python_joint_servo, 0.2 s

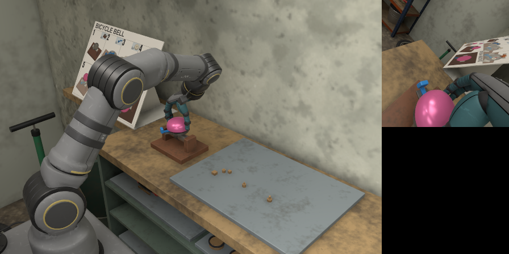R joints 12 31 24 81 27 68 -93, 504 146 90, 0 0 -100, -2 100 0, 59, tips 11 2 104, 18 74 105, 3 74 105. Torso joints 479. Base. Camera -153 -652 634, 58 66 -48, 74 -68 -3
arm.servo_j([0.215, 0.540, 0.420, 1.411, 0.464, 1.184, -1.618])
arm.gripper.move(0.059)
arm.move_thumb(0.011, 0.002, 0.104)
arm.move_index(0.018, 0.074, 0.105)
arm.move_middle(0.003, 0.074, 0.105)
torso.move(0.479)
base.move(0.000, 0.000, 0.000)

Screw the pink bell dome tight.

arm.servo_j([0.181, 0.298, 0.354, 1.736, 0.557, 0.765, -1.209])
arm.gripper.move(0.044)
arm.move_thumb(0.014, 0.026, 0.102)
arm.move_index(0.017, 0.060, 0.105)
arm.move_middle(0.004, 0.069, 0.105)
